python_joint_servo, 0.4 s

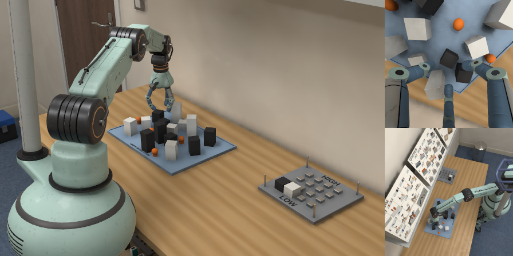R joints -39 67 43 -3 67 -54, 534 437 99, 0 0 -100, -7 100 0, 54, tips 0 -35 146, 30 17 147, -30 17 147. Torso joints 315. Base. Camera -468 -1102 897, 54 72 -44, 79 -61 -3
arm.servo_j([-0.677, 1.171, 0.743, -0.052, 1.170, -0.949])
arm.gripper.move(0.054)
arm.move_thumb(0.000, -0.035, 0.146)
arm.move_index(0.030, 0.017, 0.147)
arm.move_middle(-0.030, 0.017, 0.147)
torso.move(0.315)
base.move(0.000, 0.000, 0.000)

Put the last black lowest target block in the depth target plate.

arm.servo_j([-0.673, 1.250, 0.729, -0.055, 1.100, -0.949])
arm.move_thumb(0.000, -0.034, 0.147)
arm.move_index(0.029, 0.017, 0.147)
